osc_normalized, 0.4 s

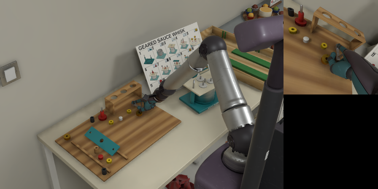R 636 -94 9, -5 15 -99, 99 -13 -7, 0, tips 38 83 86, 25 147 93, 6 40 64, -10 38 59, -21 37 54. Base. Camera -365 906 1248, 57 -55 -62, -70 -71 -1

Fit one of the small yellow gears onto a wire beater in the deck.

[-0.258, -0.003, 0.010, 0.000, 0.000, 0.000, 1.00, 0.000, 0.000, 0.000, 0.009, -0.016, 0.025, 0.000, 0.000, 0.000, 0.000, 0.000, 0.000, 0.000, 0.000, 0.000, 0.000, 0.000, 0.000]
